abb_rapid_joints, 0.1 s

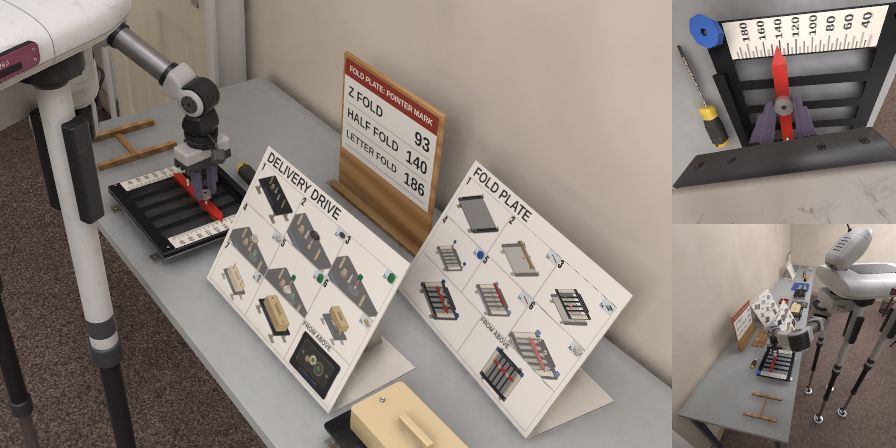R joints -55 105 113 140 98 63 -159, 537 -43 859, 0 0 -100, -97 25 0, 25. Torso joints 686. Base. Camera -598 -1050 1909, 69 41 -60, 53 -84 3
MoveAbsJ [-55.3,105.3,113.3,140.0,97.8,63.4,-159.1], vmax, fine, tool0;
g_MoveTo 24.7;
Set_torso [686.1];
Set_base [0.0,0.0,0.0];

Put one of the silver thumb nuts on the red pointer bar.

MoveAbsJ [-55.0,104.8,114.1,139.7,98.7,63.3,-159.3], vmax, fine, tool0;
g_MoveTo 0.0;
Set_base [0.0,-0.1,0.0];
